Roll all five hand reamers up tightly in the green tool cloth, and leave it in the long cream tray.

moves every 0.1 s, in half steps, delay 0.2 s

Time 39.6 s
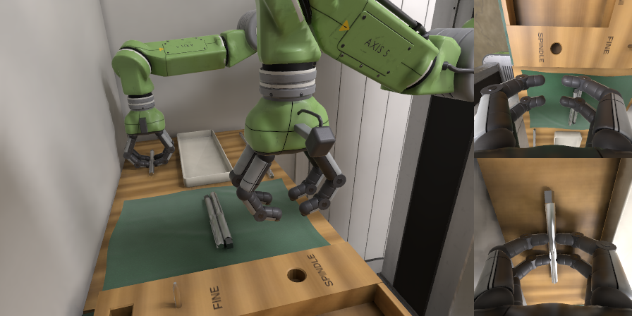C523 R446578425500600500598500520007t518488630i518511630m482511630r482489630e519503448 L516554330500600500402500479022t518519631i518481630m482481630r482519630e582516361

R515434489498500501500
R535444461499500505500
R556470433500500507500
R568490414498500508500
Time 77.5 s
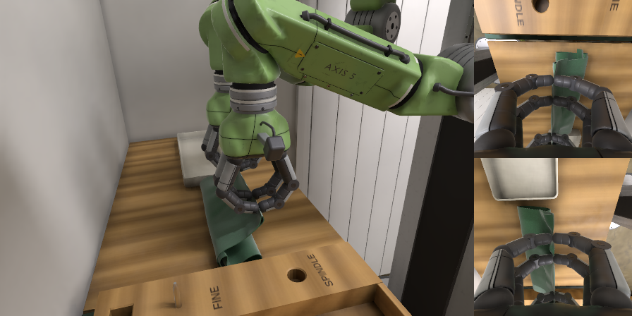C523 R501563379499600500598501520000t518492630i518507631m482507630r482493630e557522425 L508562344499600500402499480000t518508630i518494630m482493631r482507631e581520348

R529540506e524516518 L529542506
R522538506 L522538506
R519534505 L519534505
R515524503 L515526503
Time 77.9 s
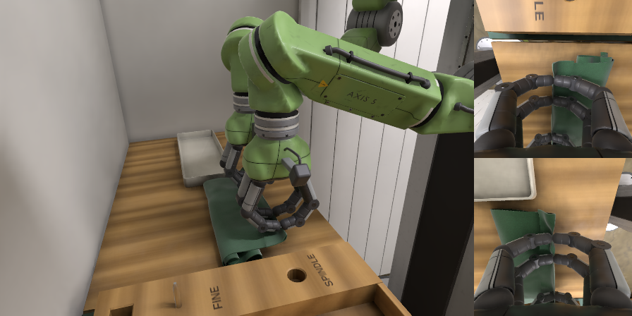C523 R508572380500600500598500520000t518492630i518507631m482507630r482493630e563528429 L515572346500600500402500480000t518507630i518494630m482493631r482507631e590526348

R510512501 L510514501
R504504502
hold
hold
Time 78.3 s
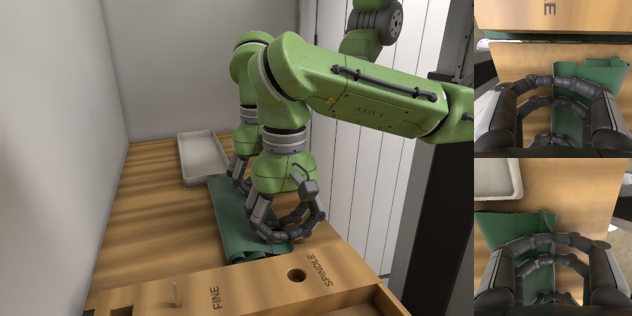C523 R510576380500600500598500521000t518492630i518507631m482507630r482493630e566530431 L518576346500600500402500480000t518507630i518493631m482493631r482507631e593529349

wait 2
Rt500505497i500490494m500491495r500510495 Lt500496498i500510495m500510495r500490495
Rt500490504i500508503m500508503r500492503 Lt500510504i500492504m500492504r500508504
Rt500476507i500527508m500526508r500474508 Lt500525508i500473508m500474508r500526508
Rt500472508i500532508m500531508r500469508 Lt500527507i500468507m500469507r500531507
Ri500525505 Lt500520503m500474504
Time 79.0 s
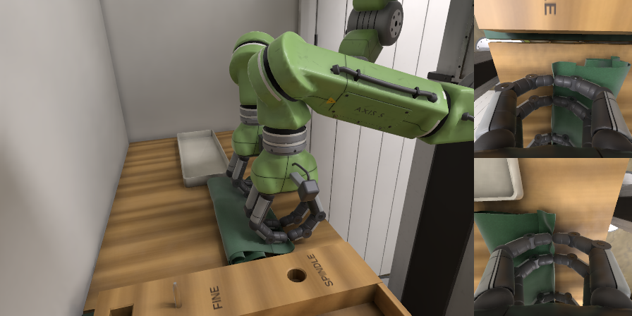C523 R510576380500600500598500520000t518491631i518507631m482507631r482493631e566530431 L518576346500600500402500480000t518508631i518493631m482493631r482507631e593529349

Rt500486502i500514501r500483502 L501500502t500511501i500488501m500487501r500516502
R501488502t500491501i500508500m500505500r500489501 L501486502t500507500r500511501
R498464501t500493500i500504500m500503500r500491501 L500462500t500502500m500499500r500509501
R484448505t500499500i500500499m500501500r500496500 L485448490t500499500r500503500
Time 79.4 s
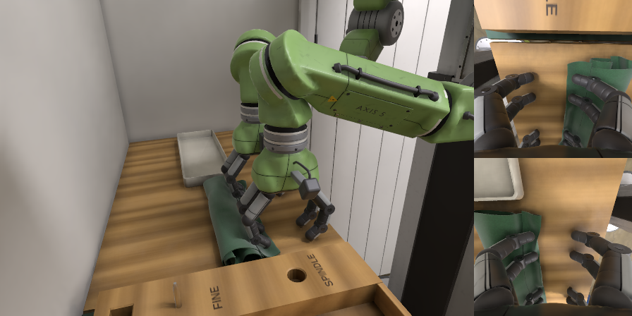C523 R511576380500600500598500521054t519465638i518535639m482535639r482467638e566530431 L518576346500600500402500480055t518535637i518464639m482464639r482534638e593528349

R465446511t500503500i500498500r500502500 L470448476r500498500
R441458518r500504500 L453458463t500500501r500496500
R423474519 L438472453
R428484519t500501500 L441484454
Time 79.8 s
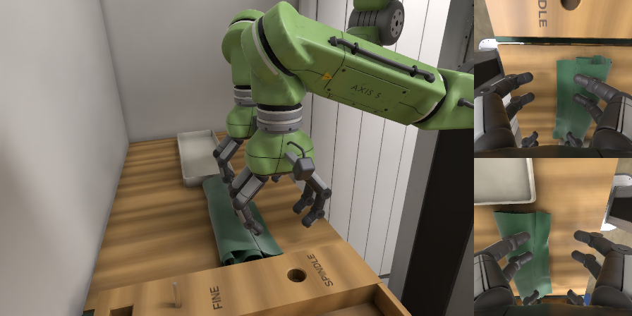C523 R507567381500600500598500521064t519459639i518539638m482539639r482458639e563525430 L515567344500600500402500480059t518537638i518462639m482462639r482542639e589524348

R445490516t500501500 L454488464
R469492511 L476492479
R491494505
hold
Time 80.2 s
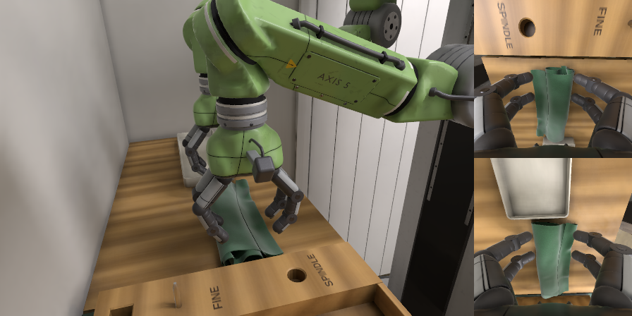C523 R492563385501600500598499521060t519462639i518538639m482539639r482461639e554521427 L503563335501600500402501480060t518538639i518462639m482462639r482539639e576520345

hold
hold
L498500501
R500500500
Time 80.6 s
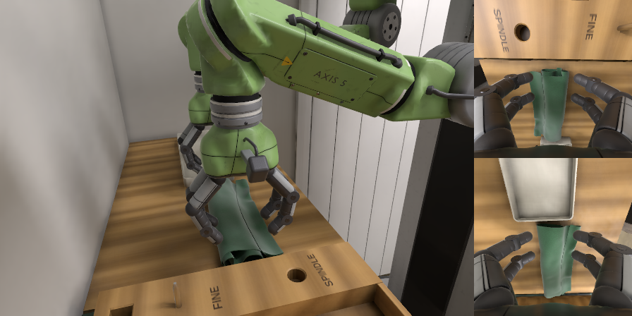C523 R491562386500600500598500521060t519462639i518538639m482539639r482461639e553521427 L502562333500600500402500480060t518538639i518462639m482462639r482539639e575519345

R499500498
hold
hold
R497514499t500501499i500499498m500499498r500501498 L496516500t500499499i500501498m500501498r500499498
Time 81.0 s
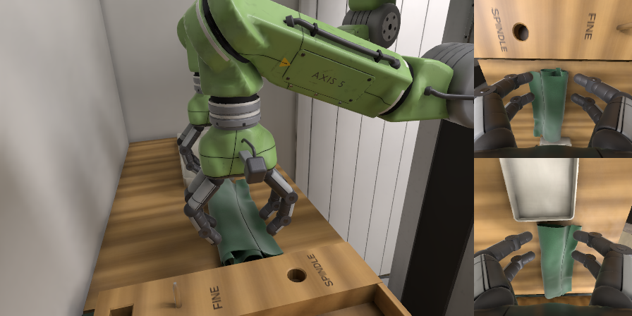C523 R490563385500600500598500521060t519462639i518538639m482539639r482461639e553521426 L501562333500600500402500480060t518538639i518462639m482462639r482539639e575519345

R491532496t500504494i500495493m500495493r500505493 L489534497t500495494i500505493m500505493r500495493
R489542497t500505494m500495493r500505493 L486540496r500495493
R492538498i500495494m500495494r500505494 L489538497i500504494m500505494r500495494
R497532502t500501498i500496497m500495497r500505497 L495530499t500499498i500504497m500505497r500495497
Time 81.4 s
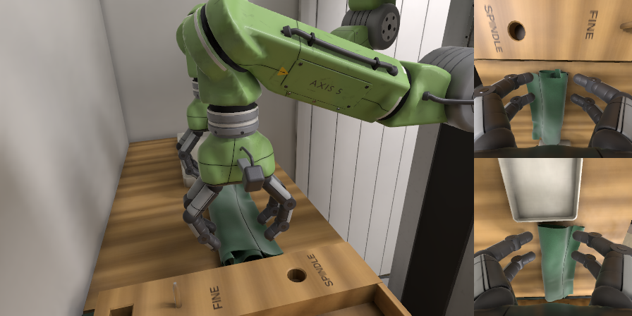C523 R490566385500600500598500521056t519464637i518536636m482537637r482463637e552522426 L500566333500600500402500480056t518536637i518464636m482464636r482537637e574521345

R501526506t500501499 L500522500t500499499
R503520512t500502498 L503520501t500498498
R498516517t500503499 L501520502t500497498m500501500
R498516513t500500501i500499500m500499500r500501500 L501518502t500500501i500501500m500501500r500499500
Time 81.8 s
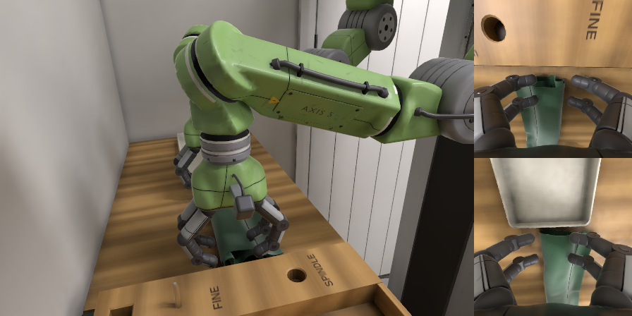C523 R488573385501600500598499520047t519467632i518530630m482530631r482470631e552525426 L498573333501600500402501480047t518533632i518470631m482470630r482530631e573524344

R500518504t500503500i500493498m500493498r500507498 L501518502t500497500i500507498m500507498r500493498
R501512502t500508498i500486495m500486495r500514495 L501510502t500499500i500501500m500500501r500499500
Rt500512495i500481492m500481492r500519492 L503504501t500498498i500503499m500503499r500496499
Rt500499500i500505502m500505502r500495502 Lt500499499i500497501m500496501r500503501
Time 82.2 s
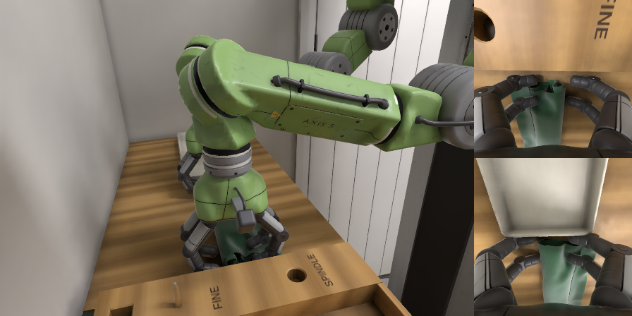C523 R488577387500600500598500520044t519469632i518528630m482528630r482472630e552527427 L498577333500600500402500480044t518531632i518472630m482472630r482528630e574526345

Rm500513505 Lm500496501
Rt500492502m500518506 Lm500495502
Rt500495501m500513504 Lm500496502
Rt500496501m500510502
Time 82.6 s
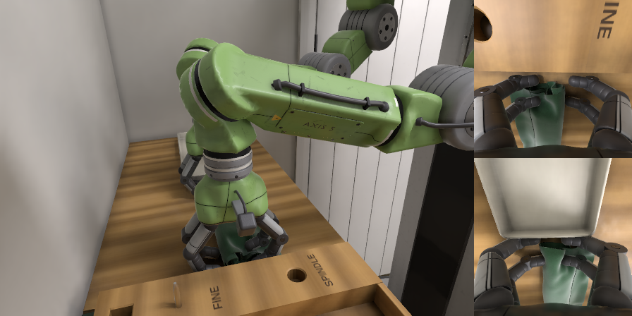C523 R488578387500600500598500521033t519473630i518523629m482523629r482477629e552527427 L498578333500600500402500480041t518529630i518472630m482473629r482527630e574526345

Rm500508502 Lt500497500i500501500m500499501r500498500
Rt500499500m500506502 Lt500494500i500505500m500504501r500495500
Rt500501499m500504502
Rt500502499m500503502 Li500505500m500504501r500495500
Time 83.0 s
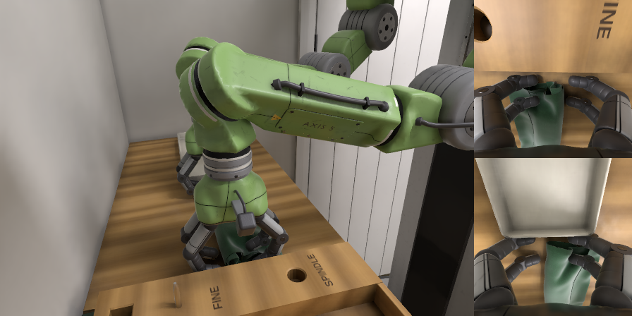C523 R488577387500600500598500520045t519468632i518529630m482532630r482472631e552527427 L498578333500600500402500480041t518528630i518471630m482472630r482528631e574526345

Rt500503499m500502502 L500500500i500505500m500504500r500495500
Rm500501502 Lt500499500i500505500m500504500r500495500
Rt500502500m500500502 Lt500498500i500505500m500504500r500495500
Rt500502500 Lt500497500i500505500m500504501r500495500
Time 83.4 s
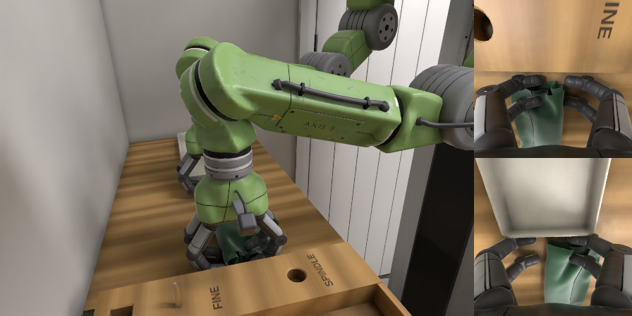C523 R488577387500600500598500520044t519469631i518529630m482533631r482472631e552527427 L498578333500600500402500480030t518523630i518477630m482476630r482522631e574526345

Rm500499502 Lt500497500i500505500m500504501r500495500
Lt500497500i500505500m500504501r500495500
Rm500499502 Lt500497500i500505500m500504500r500495500
Rm500499502 Lt500496500i500505500m500505500r500495500
